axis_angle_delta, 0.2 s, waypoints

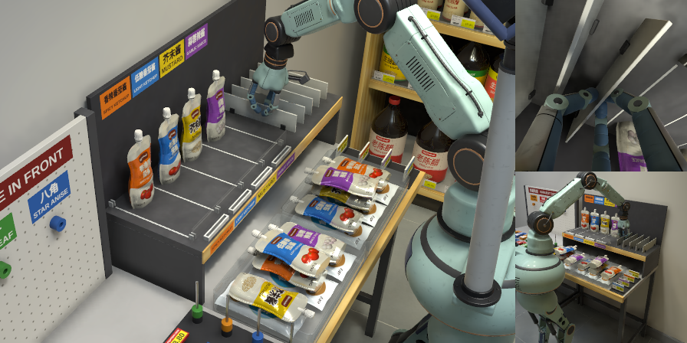R 596 -216 214, 17 0 -98, 1 100 0, 6, tips 0 -13 147, 7 5 147, -10 6 146. Base. Camera -100 1261 1214, 34 -72 -60, -89 -46 4

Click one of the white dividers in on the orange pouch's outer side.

position: 0.0 0.1 0.0; gripper: 1.5; thumb: 0.0 2.5 -1.6; index: -2.8 -1.7 -2.6; middle: 3.0 -1.7 -2.4
base: 0.0 0.0 0.0
